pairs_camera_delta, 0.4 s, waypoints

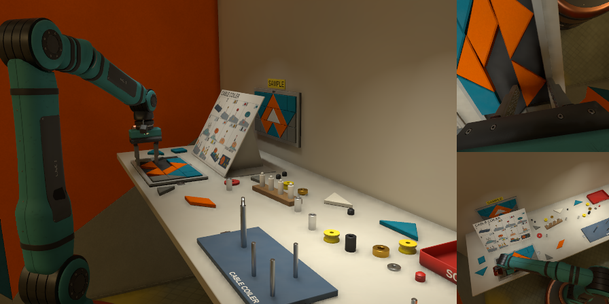R -300 33 1551, 3 98 21, -93 11 -36, 57. Camera 389, -3 -98 -22

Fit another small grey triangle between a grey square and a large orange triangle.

position x=+16 y=-31 z=-58 rotation rx=+0.4 ry=+8.3 rz=+1.9 grip=-5
